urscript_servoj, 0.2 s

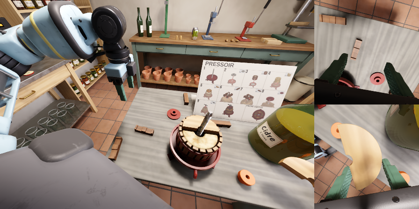R joints 138 68 -99 114 -79 83 -23, 477 -316 156, 6 16 -98, 93 -36 0, 59. L joints 146 63 -94 118 106 -100 -14, 438 304 232, 0 1 -100, 94 35 1, 71. Torso joints 311. Base. Head 30 45. Camera 214 41 483, 61 35 -71, 50 -87 0
servoj([2.4003, 1.1844, -1.7218, 1.9905, -1.3841, 1.4434, -0.4064]) # right
rq_move(119) # right
servoj([2.5449, 1.1046, -1.6365, 2.0557, 1.8555, -1.7423, -0.2482]) # left
rq_move(90) # left
set_torso([0.311])
set_base([0.000, 0.000, 0.0000])
set_head([0.5253, 0.7859])

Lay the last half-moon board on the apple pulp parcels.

servoj([2.4764, 1.1271, -1.6695, 2.0706, -1.3688, 1.4986, 0.0749]) # right
rq_move(142) # right
servoj([2.5454, 1.1053, -1.6357, 2.0564, 1.8558, -1.7431, -0.2478]) # left
